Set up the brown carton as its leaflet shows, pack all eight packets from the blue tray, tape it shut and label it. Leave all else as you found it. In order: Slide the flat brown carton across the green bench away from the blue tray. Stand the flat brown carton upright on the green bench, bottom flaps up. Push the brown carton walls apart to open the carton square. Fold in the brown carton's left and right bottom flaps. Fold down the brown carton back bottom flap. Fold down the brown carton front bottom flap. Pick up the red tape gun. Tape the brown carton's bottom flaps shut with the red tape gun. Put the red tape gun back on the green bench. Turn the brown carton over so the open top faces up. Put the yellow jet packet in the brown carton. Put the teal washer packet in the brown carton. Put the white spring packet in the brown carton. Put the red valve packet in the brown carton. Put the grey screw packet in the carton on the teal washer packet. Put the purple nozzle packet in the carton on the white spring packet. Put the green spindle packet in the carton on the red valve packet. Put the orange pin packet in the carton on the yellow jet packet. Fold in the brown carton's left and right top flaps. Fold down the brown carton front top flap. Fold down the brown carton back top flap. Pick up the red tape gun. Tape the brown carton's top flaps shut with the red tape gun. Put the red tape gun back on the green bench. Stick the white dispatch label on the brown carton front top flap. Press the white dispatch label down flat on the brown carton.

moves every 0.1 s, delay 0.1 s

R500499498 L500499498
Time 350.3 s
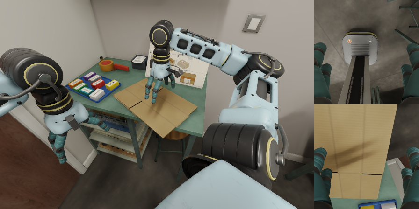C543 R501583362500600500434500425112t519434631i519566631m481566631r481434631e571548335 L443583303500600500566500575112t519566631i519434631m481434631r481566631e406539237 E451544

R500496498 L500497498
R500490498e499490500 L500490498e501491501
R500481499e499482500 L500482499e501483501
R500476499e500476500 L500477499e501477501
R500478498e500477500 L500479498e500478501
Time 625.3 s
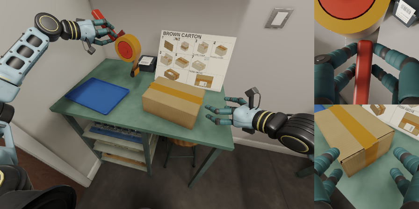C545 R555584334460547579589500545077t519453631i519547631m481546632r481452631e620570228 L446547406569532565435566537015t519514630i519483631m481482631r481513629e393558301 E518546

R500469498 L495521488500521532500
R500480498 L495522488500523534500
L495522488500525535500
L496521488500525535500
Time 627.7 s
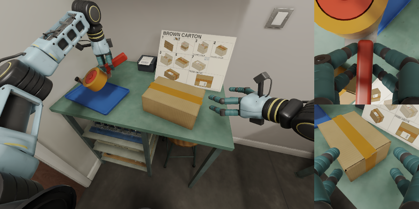C545 R554575334460547579589500545077t519453631i519547631m481546632r481452631e620568230 L439577393502599515474487596015t519514630i519483631m481483631r481514630e413547316 E518546

hold
B501503498
B505510492
L500498498 B511521484
B517533476
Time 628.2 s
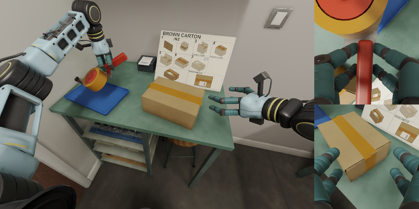C545 R554575334460547579589500545077t519453631i519547631m481546632r481452631e618568231 L439577394502599515474486596015t519514630i519483631m481483631r481514630e412547319 E518546

B521543468
B526551462
B529556458
B531559456
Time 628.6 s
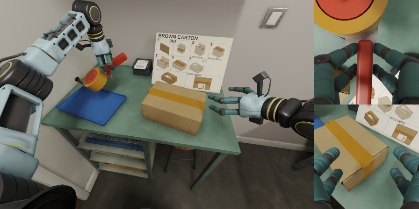C545 R554575334460547579589500545077t519453631i519547631m481546632r481452631e618568231 L439577393502599515474486596015t519514630i519483631m481483631r481514630e413547321 E518546

B531560455
Li499546460m499546463r499460471 B530558456
B528554458
B525548463
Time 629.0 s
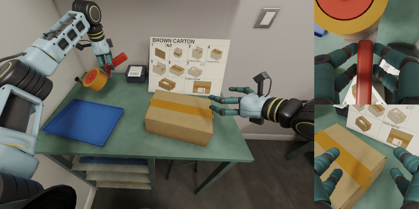C545 R555575334460547579589500545077t519453631i519547631m481546632r481452631e619568230 L439578393503599514474487596015t519514630i519483631m481483631r481514630e413547319 E518546

B521540470
B515530478
B509519486
hold
